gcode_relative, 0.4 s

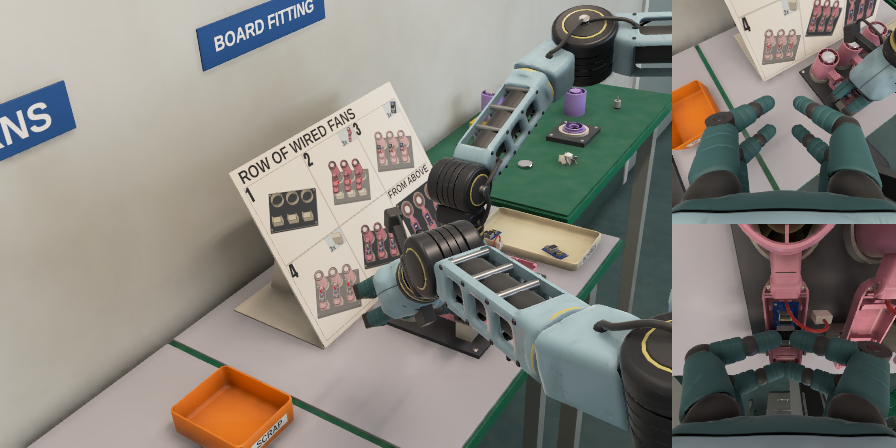R 410 86 37, -7 0 -100, -10 -99 1, 6, tips 18 -10 107, 19 13 107, -19 5 108, -19 -5 108. L 450 254 164, 54 -45 -71, -64 -77 0, 18, tips 19 17 131, 19 -17 131, -19 -17 131, -19 17 131. Base. Camera 63 960 752, 47 -72 -50, -86 -51 -8

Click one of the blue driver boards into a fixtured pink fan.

T1 G91 G1 X0.2 Y-0.4 Z4.5 A0.0 B0.0 C0.0 S0.0
T2 G91 G1 X0.0 Y-0.1 Z0.1
